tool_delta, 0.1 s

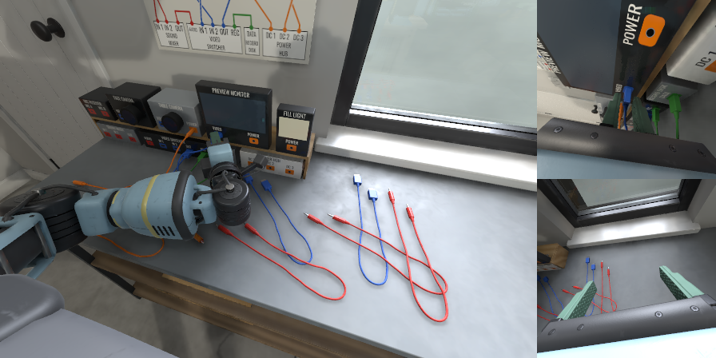R 432 170 155, 10 71 70, 99 1 -15, 110. L -135 329 456, -32 -1 95, 0 100 1, 21. Base. Head 17 46. Camera 433, 0 72 70, 100 0 0

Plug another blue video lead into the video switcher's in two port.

R500500500 L497489472499506498500 B500500500
